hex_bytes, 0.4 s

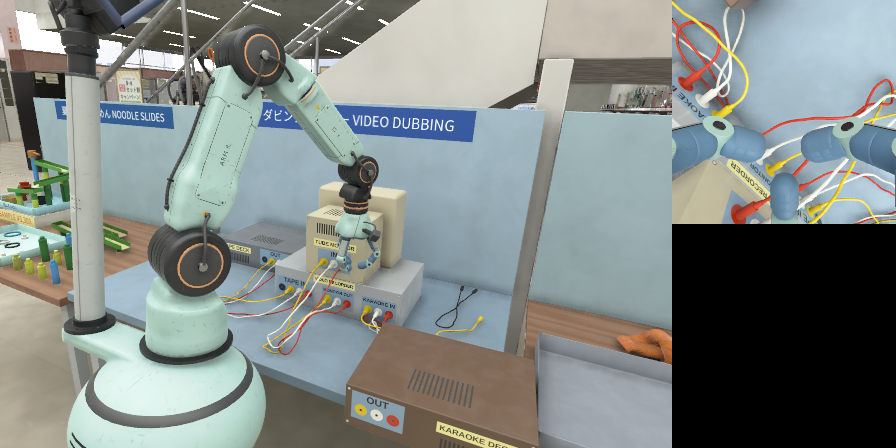R 56 403 942, -1 100 0, -100 -1 2, 25, tips 0 -21 133, 18 10 133, -17 10 132. Base. Camera 622, 1 29 96, 100 -4 0

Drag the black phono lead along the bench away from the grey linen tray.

7F3339960800800800D30800800800800800800800800800800800800
